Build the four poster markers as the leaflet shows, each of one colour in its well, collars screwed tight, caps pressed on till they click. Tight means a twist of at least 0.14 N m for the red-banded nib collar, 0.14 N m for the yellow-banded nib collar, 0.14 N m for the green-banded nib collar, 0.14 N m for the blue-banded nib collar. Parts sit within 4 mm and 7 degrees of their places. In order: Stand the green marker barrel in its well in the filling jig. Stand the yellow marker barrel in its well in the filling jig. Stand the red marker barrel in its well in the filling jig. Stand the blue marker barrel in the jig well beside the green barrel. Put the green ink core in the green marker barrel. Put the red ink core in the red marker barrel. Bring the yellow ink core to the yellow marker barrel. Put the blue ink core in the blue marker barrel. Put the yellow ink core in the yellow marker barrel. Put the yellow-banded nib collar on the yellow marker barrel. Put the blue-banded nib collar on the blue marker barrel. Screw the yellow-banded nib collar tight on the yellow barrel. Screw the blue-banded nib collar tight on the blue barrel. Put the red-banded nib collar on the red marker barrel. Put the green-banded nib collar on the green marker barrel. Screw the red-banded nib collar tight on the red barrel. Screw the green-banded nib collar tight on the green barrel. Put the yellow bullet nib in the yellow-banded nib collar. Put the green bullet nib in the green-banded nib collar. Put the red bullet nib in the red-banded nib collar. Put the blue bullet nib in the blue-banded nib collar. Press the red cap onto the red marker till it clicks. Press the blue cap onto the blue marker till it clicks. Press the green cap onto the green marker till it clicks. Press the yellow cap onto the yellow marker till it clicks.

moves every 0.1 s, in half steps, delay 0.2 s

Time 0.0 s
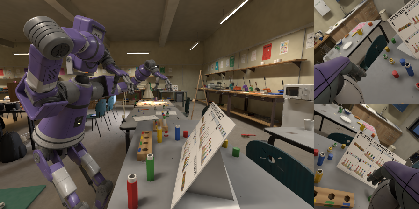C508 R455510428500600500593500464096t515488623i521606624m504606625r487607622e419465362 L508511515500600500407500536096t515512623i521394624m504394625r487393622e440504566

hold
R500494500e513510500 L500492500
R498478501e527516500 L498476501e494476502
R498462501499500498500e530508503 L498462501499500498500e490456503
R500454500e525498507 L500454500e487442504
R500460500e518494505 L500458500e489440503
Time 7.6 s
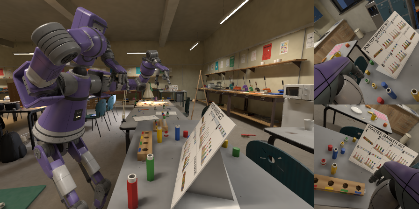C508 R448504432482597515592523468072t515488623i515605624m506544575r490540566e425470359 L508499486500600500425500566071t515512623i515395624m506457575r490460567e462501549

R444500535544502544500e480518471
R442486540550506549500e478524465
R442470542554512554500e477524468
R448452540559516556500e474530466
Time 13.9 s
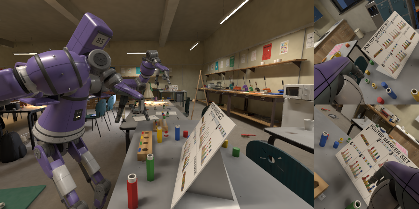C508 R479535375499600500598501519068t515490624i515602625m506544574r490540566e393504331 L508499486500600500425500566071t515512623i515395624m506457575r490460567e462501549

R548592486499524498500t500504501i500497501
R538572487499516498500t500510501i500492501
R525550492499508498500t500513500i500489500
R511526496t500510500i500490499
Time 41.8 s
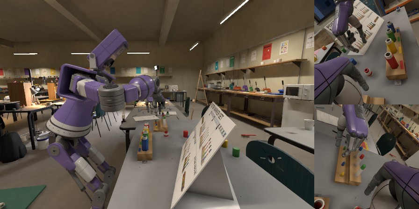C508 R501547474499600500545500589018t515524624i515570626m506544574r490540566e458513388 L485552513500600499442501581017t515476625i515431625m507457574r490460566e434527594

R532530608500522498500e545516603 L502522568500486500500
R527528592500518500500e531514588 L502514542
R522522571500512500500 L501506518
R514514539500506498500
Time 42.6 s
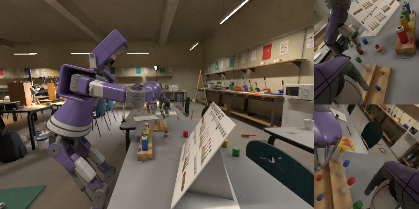C508 R512555509500600500566500575018t515524624i515570626m506544574r490540566e473516420 L486559535500600500429500571017t515476625i515431625m507457574r490460566e417520605

hold
hold
R500500498
hold
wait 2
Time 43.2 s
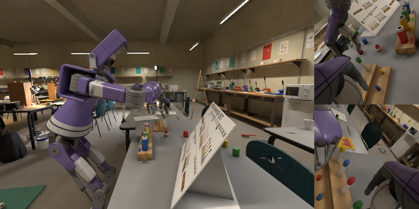C508 R512555509500600500566500575018t515524624i515570626m506544574r490540566e473516419 L486559535500600500429500571017t515476625i515431625m507457574r490460566e417520605

R500506500
R500514500
R500522500
R500522502t500502500i500496500
R500520502t500505500i500494500
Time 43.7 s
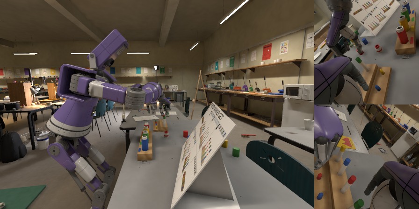C508 R512557509500600500566500575018t515524624i515570626m506544574r490540566e473517419 L486559535500600500429500571017t515476625i515431625m507457574r490460566e417520605

R500518500i500494500
Rt500504500i500494500
Rt500503500i501494500
R500500500t500503501i501494500
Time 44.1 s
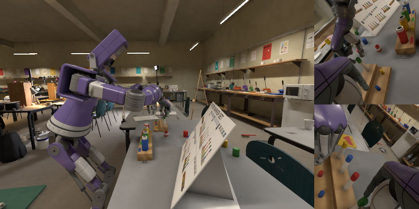C508 R512561509500600500566500575011t515528624i515564626m506544574r490540566e472520419 L486559535500600500429500571017t515476625i515431625m507457574r490460566e417520605

Rt500503500i501494499
Ri500497500
Rt501505498i501495498m500500499
Rt501508498i501492497m500500497r500500497
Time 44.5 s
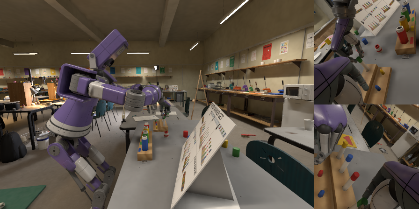C508 R512561509500600500566500575006t515530625i516558626m506544575r490540566e472520419 L486559535500600500429500571017t515476625i515431625m507457574r490460566e417520605

hold
R500496500m500500497r500500497
R500478500m500500497r500500497
R498456498m500500497 L504498498500498500500
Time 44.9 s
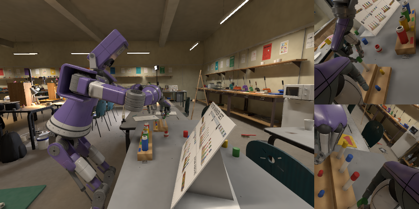C508 R512561509500600500566500575005t515531624i516557625m506544572r490540563e472520419 L486559535500600500429500571017t515476625i515431625m507457574r490460566e417520605

R495438488m500500497r500500497 L529488488500492500500
R490428471500498502500e501460474 L557480475500486500500
R481428443500494502500m500500497r500501498e491460445 L586476461500476500500
R470442416500494500500e478470423 L599480453502470500500
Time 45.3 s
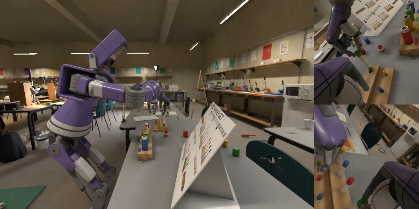C508 R511551507500600500566500576005t515531624i516557625m506544568r490540560e473516418 L490557534500600500426500568017t515476625i515431625m507457574r490460566e419522604

R463452400500494500500e465478406 L588490457502474500500
R461460398500492502500t500508498m500500498r500501499 L564502471502484498500
R460466396500492502500 L535506486500492498500
R458472394498492502500
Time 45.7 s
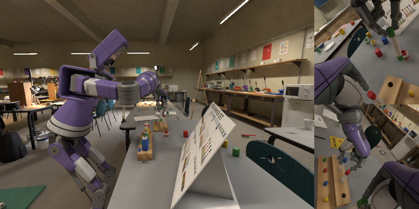C508 R504539489500600500562499578005t515531624i516557625m507544566r490541558e468509403 L509554525499600500415499553017t515476625i515431625m507457574r490460566e438527591

R458478390498492502500
R458484390500492502500
R458490390500494502500
R458494392500494502500e400482427
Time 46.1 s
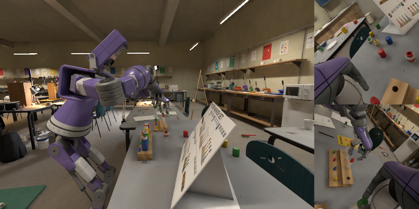C508 R495533466500600500557500582005t514531624i516557625m507544564r490542558e455507383 L511555524500600500414500552017t515476625i515431625m507457574r490460566e441528588

R460500394500492502500e393478434
R463504400
R470506420498496502500
R479506445 L500500500
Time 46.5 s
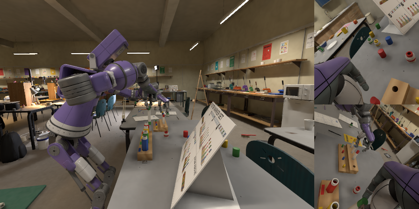C508 R486532443500600501553499585005t514531624i516557625m507544564r490542558e433503367 L511555524500600500414500552017t515476625i515431625m507457574r490460566e441528588

R491504474500498500500
hold
R500500498
hold
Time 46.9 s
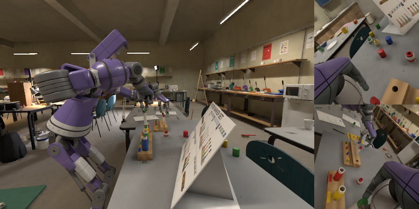C508 R483533433500600500552500586005t514531624i516557625m507544564r490542558e420501362 L511555524500600500414500552017t515476625i515431625m507457574r490460566e441528588

Rt502508498i501493498
L500506500
L500514500
L500522500
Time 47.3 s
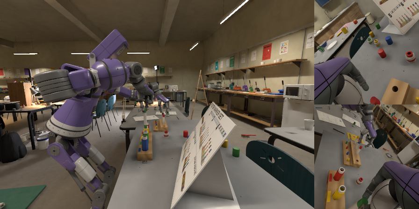C508 R483533433500600500552500586005t515531624i516557626m507544564r490542558e420501362 L511555524500600500414500552017t515476625i515431625m507457574r490460566e441528588

L500524500t500496500i500503500
L498522500t500494500i500505500
L500516500i500505500
L500510500500500498500t500495500i500506500
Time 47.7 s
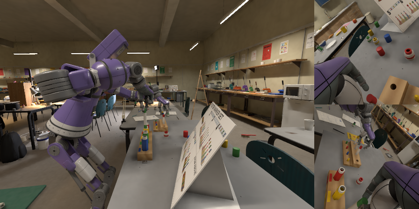C508 R483533433500600500552500586005t515531624i516557626m507544564r490542558e420501362 L511560524500600500414500552014t515474625i515432626m507457574r490460566e440530588

Lt500496500i500505500
Lt500495500i501506500
Lt500495500i501506500
Lt500498499i500503499
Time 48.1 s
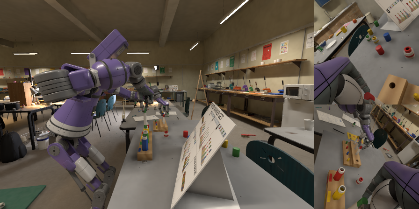C508 R483533433500600500552500586005t515531624i516557626m507544564r490542558e420501362 L511561524500600500414500552005t515468625i515439626m507457574r490460566e439531588

Lt501494497i501507497m500500498r500500498
Lt500492497i501507497m500500497r500500497
Li501507498m500500497r500500497
L500496500m500500497r500500497
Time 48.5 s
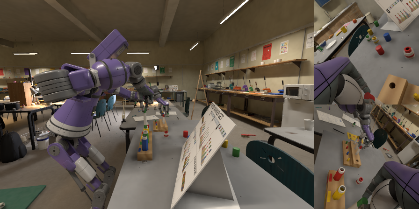C508 R483533433500600500552500586005t515531624i516557626m507544564r490542558e420501362 L511561524500600500414500552003t515467624i516441625m507457573r490460565e439531588

L500478500t501492498m500500497r500500497
L500456500m500500497r500500497
L494438492500506500500
L487426479500512500500m500500497r500499498
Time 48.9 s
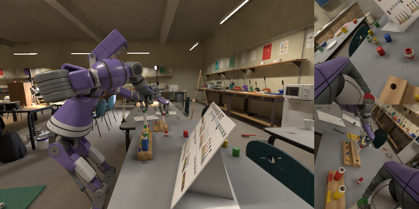C508 R483533433500600500552500586005t515531624i516557626m507544564r490542558e420501362 L511558524500600500414500552003t515467624i516440626m507457569r490460561e440530588

L474426455500520500500e531468486
L462432430500528502500e539470476
L452442415500532502500i501508498m500499498r500499498
L449450413500532500500
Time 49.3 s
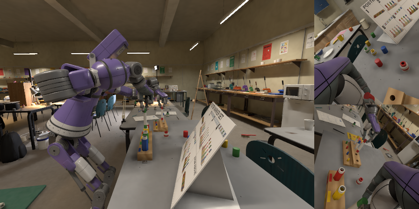C508 R483533433500600500552500586005t515531624i516557626m507544564r490542558e420501362 L507543517501600500421501561003t515467624i516440626m507456566r490459559e444525587

L447452409500532500500
L447460409500532502500
L447466407500532502500
L447472409500532500500
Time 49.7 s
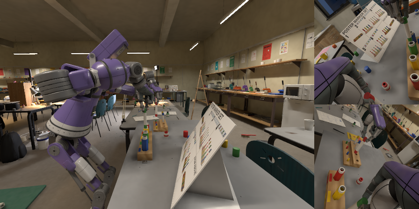C508 R483533433500600500552500586005t515531624i516557626m507544564r490542558e420501362 L496532497501600500438500578004t515467624i516441626m507455565r490458557e454520578

L447486411498534500500
L452504419498534500500
L469522446500524500500
L485534475500512500500
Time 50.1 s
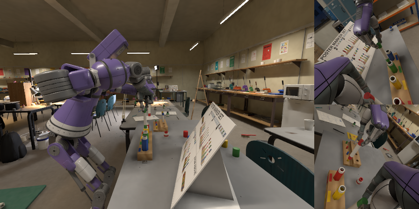C508 R483533433500600500552500586005t515531624i516557626m507544564r490542558e420501362 L484528478500600500460500591004t515467624i516441626m507455565r490458557e463518564

L496526494
hold
hold
hold
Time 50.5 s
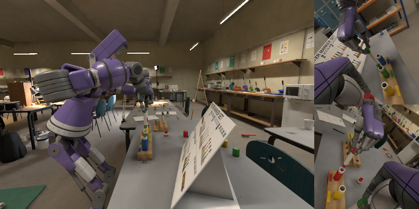C508 R483533433500600500552500586005t515531624i516557626m507544564r490542558e420501362 L481533472501600500467500595004t515467624i516441626m507455565r490458557e464521559

R500504500500500502500 L500504502498500500500
R502510500498500504500 L498510502494500500500
R502514502 L498514502494500500500
R502516502498500502500 L498514502494500500500
R500516500 L500516500
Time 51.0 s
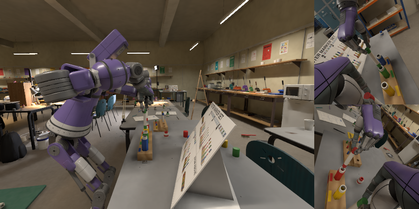C508 R483534433499600499552501586005t515531624i516557626m507544564r490542558e420501362 L481534473501600498467502594004t515467624i516441626m507455565r490458557e463523560

R500516500 L500516500
R500512500 L500514500
R500510500 L500510500
R500506500 L500506500t502493498
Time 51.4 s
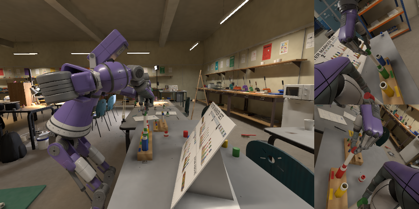C508 R483537433498600499552502586005t515531624i516557626m507544564r490542558e421502362 L481537473501600495467505594004t515467624i516441626m507455565r490458557e461526562

hold
hold
hold
R500514500 L500514500
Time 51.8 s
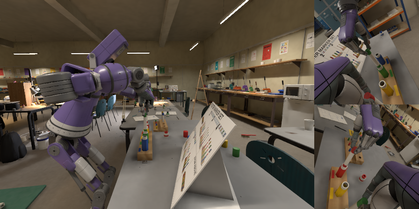C508 R483539433498600498552502586005t515531624i516557626m507544564r490542558e421502362 L481539473501600496467504594004t516467624i516441626m507455565r490458557e461527562

R500532500 L500532500
R500546500 L500546500
R500556500 L500556500
R500562500 L500562500
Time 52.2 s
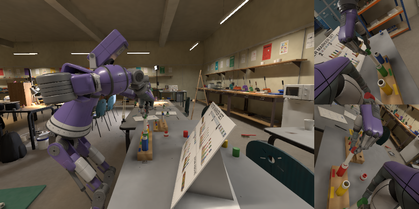C508 R483542433498600498552502586005t515531624i516557626m507544564r490542558e420502362 L481542473501600496467504594004t516467624i516441626m507455565r490458557e460528563

R500560500 L500560500
R500550500 L498552500
R500538500 L498538500
R500520500 L500520500
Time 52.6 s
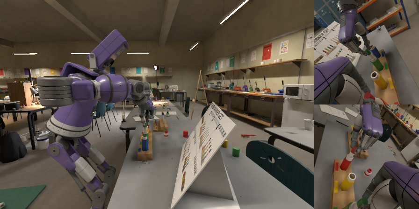C508 R483555433498600498552503586005t515531624i516557626m507544564r490542558e419505362 L481554473501600496467504594004t516467624i516441626m507455565r490458557e456535564

hold
R500500500
hold
Rt500506498i501495498 Lt500495499i501506498
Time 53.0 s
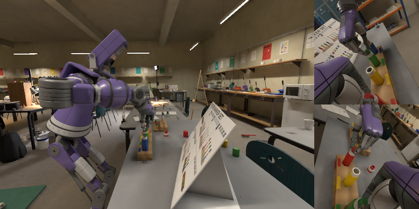C508 R483560433498600498552502586005t515531624i516557626m507544564r490542558e419506362 L481560473501600496467504594004t516467624i516441626m507455565r490458557e454538565

Rt500502500i500498500 Lt500498500i500502500
Rt500499500i500501500 Lt500501500i500499500
Rt500498500i500501500 Lt500501500i500499500
Ri500502500 Lt500502500i500498500
Rt500498500i499502500 Lt500502500i499497500
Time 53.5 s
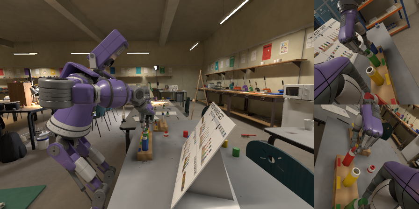C508 R483560433498600498552502586007t515530624i516559626m507544564r490542558e419506362 L481560473501600496467504594006t516468625i515439626m507455565r490458557e454538565

Rt500495500i499507500m500500502r500500501 Lt500505500i499493500m500500502r500500501
Rt500493500i499510500r500499504 Lt500507500i500492500m500499503r500501505
Rt501496500m500497504r500499505 Lt500505500m499499504r500501505
Rt500499500m500497505r500499505 Lt499503500m499501506r500501506
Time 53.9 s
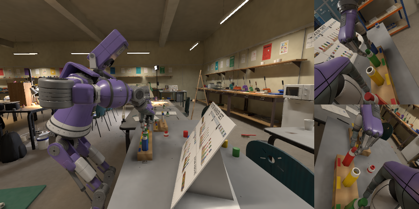C508 R483560433498600498552502586013t515526624i515563626m507544565r490542558e419506362 L481560473501600496467504594012t516472625i515434626m507455566r490458558e454538565

Rr500499504 Li500499499m500502504r500501504
Rm499502505r500499503 Lm500500502r500501503
Lm500500502r500500502
Rm500502503r500500501 Lm500500502
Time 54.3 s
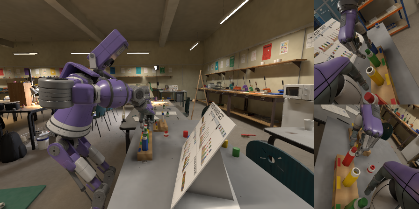C508 R483560433498600498552502586017t515524624i515570626m507541571r490540565e419506362 L481560473501600496467504594018t515476625i515430625m506456571r490460565e454538565

R500496500 L500496502
R500478500 L500478502m500500501
R504460506 L502456506500496500500m500500501e514472503
R517452525 L510444531500486502500
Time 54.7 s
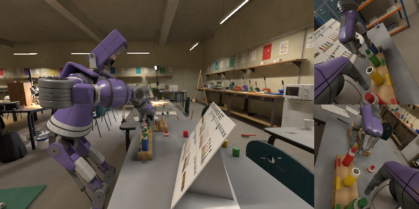C508 R483559433498600498552502586018t515524624i515570626m506543574r490540566e419506362 L481559473501600496467504594018t515476625i515430625m506456573r490460566e454538565

R532454546 L523444561500474502500
R533474548 L531460588502470502500
R530490540e551508523 L539474602502468502500
R517498523 L538488606502466502500
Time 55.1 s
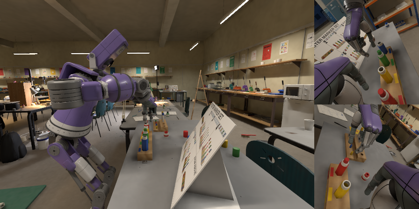C508 R487549440498600499552502586018t515524624i515570626m506543574r490540566e426507364 L484548482501600495455504589018t515476625i515430625m506456574r490460566e455532569

R506498508500500500500 L538494608502466502500
L538498606502468500500
L538504608502468500500
L538510608502468502500
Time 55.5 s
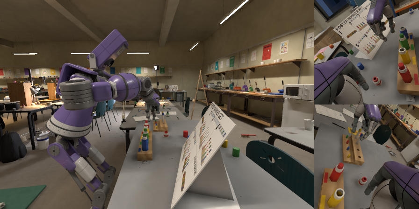C508 R490549444497600498552503586018t515524624i515570626m506543574r490540566e433508367 L492545505500600497434503575018t515476625i515430625m506456574r490460566e446528584

L538514604502468502500
L538520604504466500500
L537526600504468500500e460484530
L537528598502470500500
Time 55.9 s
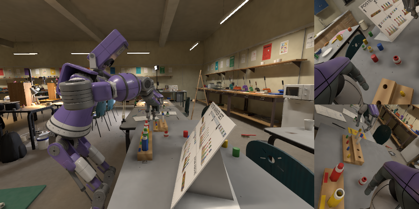C508 R490549444497600498552503586018t515524624i515570626m506543574r490540566e433508367 L501547528500600498418501557018t515476625i515430625m506456574r490460566e435525595

L535530594502474500500
L526526573502482500500
L517518549502490500500
L509508525
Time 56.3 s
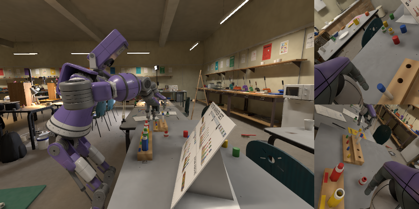C508 R490549444497600498552503586018t515524624i515570626m506543574r490540566e433508367 L508554549499600499408500539018t515476625i515430625m506456574r490460566e427522600

hold
hold
hold
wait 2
L500500498
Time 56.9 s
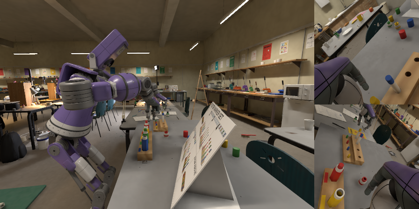C508 R490549444497600498552503586018t515524624i515570626m506543574r490540566e433508367 L510555554500600500407500536018t515476625i515430625m506456574r490460566e425522601

hold
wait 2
L500506500
L500514500
L500520500
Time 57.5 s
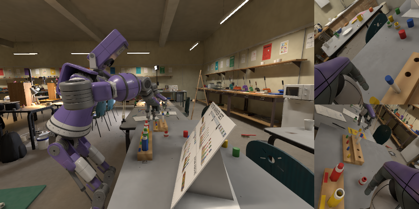C508 R490549444497600498552503586018t515524624i515570626m506543574r490540566e433508367 L510555553500600500407500536018t515476625i515430625m506456574r490460566e425522601

L500524502t500497500i500502500
L500520502500500498500t500494500i500504500
L500516500
Lt500495500i500504500
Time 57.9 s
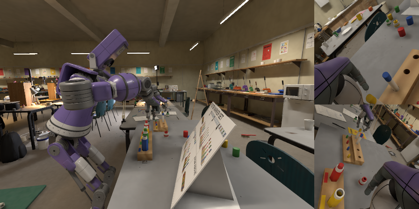C508 R490549444497600498552503586018t515524624i515570626m506543574r490540566e433508367 L510560554500600500407500536016t515475625i515431625m506456574r490460566e425524601

Lt500495500i500504500
L500500500t500496500i500504500
Lt500495500i500504500
Lt500495500i500504500
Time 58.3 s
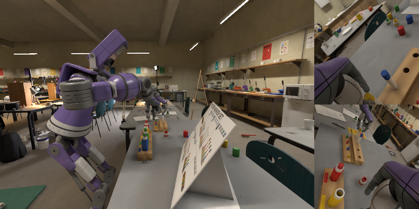C508 R490549444497600498552503586018t515524624i515570626m506543574r490540566e433508367 L510561554500600500407500536007t515468625i516436625m506456574r490460566e424524601

Lt500495500i500504500
Lt500497499i500503499
Lt501494498i501506498m500500497r500500497
R500500504 L500498500
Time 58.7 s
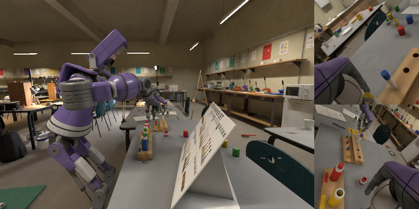C508 R490549444497600498552503586018t515524624i515570626m506543574r490540566e433508367 L510561554500600500407500536003t515465625i515438626m506456574r490460566e424524601

R505500524 L500478500t501492497i501508498m500500497r500500497
R511498553 L498454500m500500497r500500497
R518492579 L482436501500504500500t500492498m500500497
R521486599 L462428502500508500500m500500497r500500497
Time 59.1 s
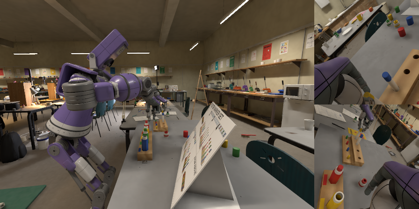C508 R491549447497600499552503586018t515524624i515570626m506543574r490540566e434508368 L510558554501600500407500536002t515464624i516439625m506456571r490460563e424524601

R522482609500500498500 L434432504500512502500i501508498m500500497r500499497
R524482611 L416442505500514502500m500500497
R524486613e577500586 L422460504500512500500
R522494611502500498500e567498590 L442478501498510502500m500500498r500499499
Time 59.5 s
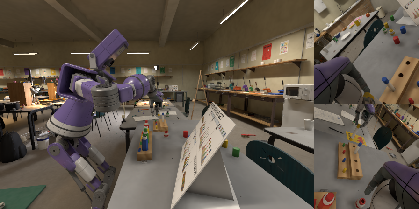C508 R496546469498600498552503586018t515524624i515570626m506543574r490540566e451512381 L499543554500600500409500542002t515464625i515439626m507456567r490459559e420517605

R524500611e559500593 L470492500498506502500
R524504611
R526510614
R524514609502502496500
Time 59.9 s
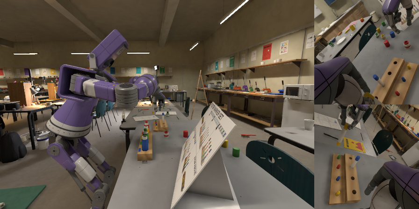C508 R501545493498600499552502586018t515524624i515570626m506543574r490540566e467512401 L489539554500600500412500548002t515464625i515439626m507456565r490458558e410510609

R522522611
R522526607
R524532605e509504603
R523534595e501502592
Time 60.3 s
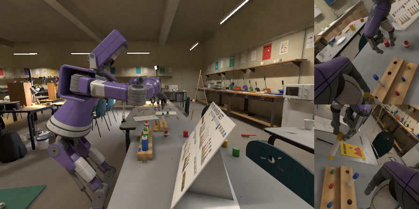C508 R506548518499600499552501585018t515524624i515570626m506543574r490540566e474513423 L489539554500600500412500548002t515464625i515439626m507456565r490458558e410510609

R518528573
R511522553 L498500500
R507510526
hold
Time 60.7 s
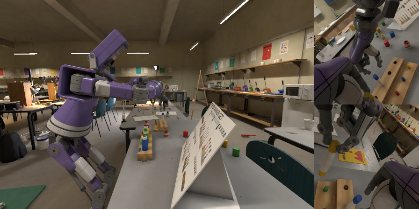C508 R510554537499600499552501585018t515524624i515570626m506543574r490540566e475514444 L489539555500600500412500548002t515464625i515439626m507456565r490458558e410510609

hold
hold
R500502500500500498500
hold
